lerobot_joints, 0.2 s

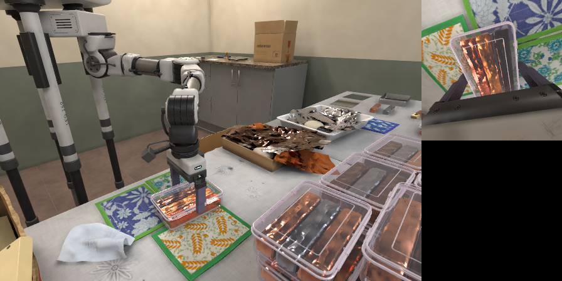R joints 11 87 95 78 -88 -85 -128, 623 -460 786, -1 0 -100, -62 78 1, 110. Torso joints 588. Camera 715 -956 1155, -5 91 -40, 100 5 -2
{"j1.pos": 10.8, "j2.pos": 86.5, "j3.pos": 94.7, "j4.pos": 78.1, "j5.pos": -88.3, "j6.pos": -84.7, "j7.pos": -127.7, "grip.pos": 100, "t1.pos": 588.2}

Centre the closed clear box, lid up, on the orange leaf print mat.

{"j1.pos": 10.8, "j2.pos": 86.0, "j3.pos": 95.0, "j4.pos": 78.1, "j5.pos": -87.7, "j6.pos": -84.2, "j7.pos": -127.7, "grip.pos": 100, "t1.pos": 587.7}
